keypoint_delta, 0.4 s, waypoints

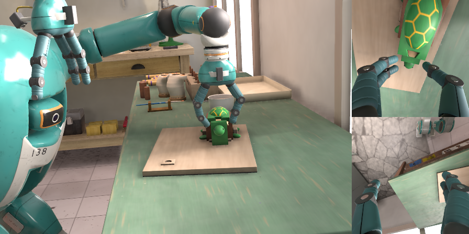R -215 102 768, 0 100 0, 28 0 96, 126, tips 0 -75 146, 12 74 147, -12 74 147. L 88 257 1044, -1 100 0, 100 1 8, 51, tips 0 35 145, 12 -33 147, -12 -33 147. Base. Camera 1122, -2 23 97, 100 8 0

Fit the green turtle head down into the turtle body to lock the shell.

R500500500 L500520501486499498515500501t500492500i500508500m500508500
